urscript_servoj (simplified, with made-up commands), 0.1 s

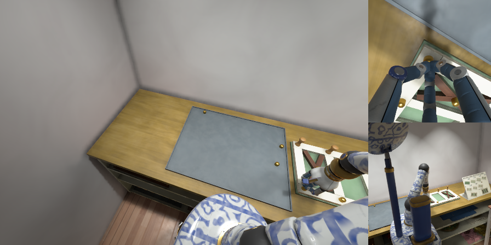R joints 57 39 21 111 -24 34 -20, 396 -275 59, 0 0 -100, 100 0 0, 0, tips 0 -5 145, 5 3 146, -5 3 146. Torso joints 577. Base. Camera 11 177 776, 60 21 -78, 33 -94 0
servoj([0.9872, 0.6789, 0.3722, 1.9367, -0.4126, 0.5984, -0.3454])
rq_move(255)
set_thumb([0.000, -0.005, 0.145])
set_index([0.005, 0.003, 0.146])
set_middle([-0.005, 0.003, 0.146])
set_torso([0.577])
set_base([0.000, 0.000, 0.0000])

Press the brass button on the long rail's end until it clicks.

servoj([0.9830, 0.6411, 0.3870, 1.9431, -0.4006, 0.6344, -0.3555])
set_thumb([0.000, -0.019, 0.145])
set_index([0.015, 0.009, 0.144])
set_middle([-0.015, 0.009, 0.145])
set_base([0.000, 0.000, -0.0002])
